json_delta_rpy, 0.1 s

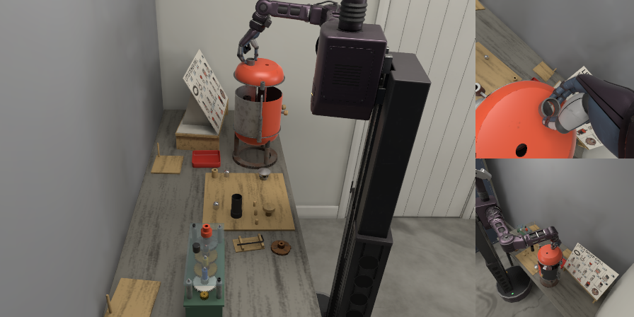R 377 -490 458, -27 0 -96, 93 27 -26, 28, tips 12 22 104, 20 63 105, 5 63 104, -9 36 47, -19 35 43. Base. Camera 135 1104 983, 15 -84 -52, -98 -19 3

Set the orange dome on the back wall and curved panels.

{"arm": {"position": {"x": -0.1, "y": 0.2, "z": -0.9}, "rotation": {"roll": 0.7, "pitch": 0.1, "yaw": 0.0}, "grip": 0.16}}
